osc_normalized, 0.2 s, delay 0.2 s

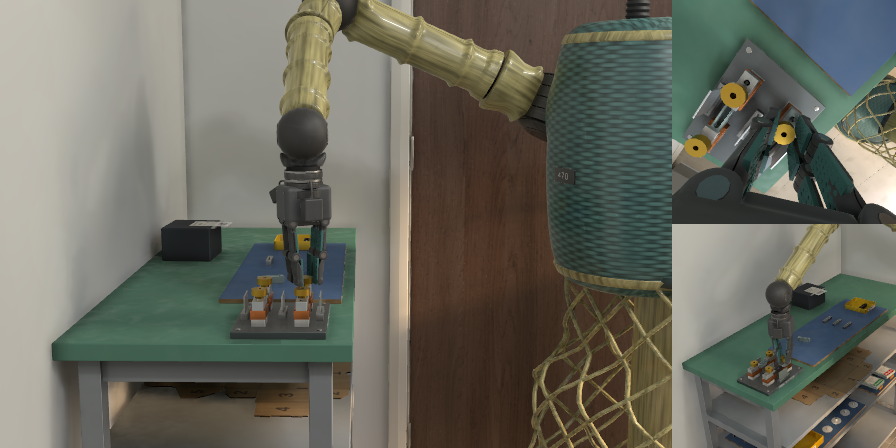R 714 0 77, -1 0 -100, -100 1 1, 21. Camera 1219 1398 394, -37 -92 -16, -93 37 0

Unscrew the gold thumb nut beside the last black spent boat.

[0.000, 0.000, 0.000, 0.016, -0.007, 0.628, 0.67]
